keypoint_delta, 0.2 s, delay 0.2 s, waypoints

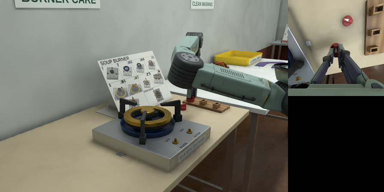R 214 363 1145, -1 100 1, 80 0 60, 11. Base. Camera 479, 0 31 95, 100 1 0

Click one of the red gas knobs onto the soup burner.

R479490371513500502491500494 B500500500
